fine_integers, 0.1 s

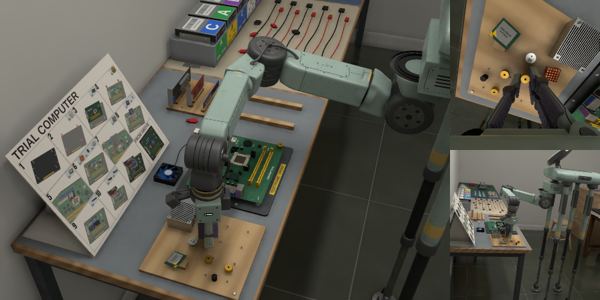R 591 404 38, 1 0 -100, 41 -91 1, 15. Base. Camera 302 1089 936, 26 -71 -65, -94 -33 -1
59068,40392,3823,30686,6577,141,1513,0,0,0

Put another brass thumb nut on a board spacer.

59602,38884,7323,30148,8701,9,0,-13,20,1
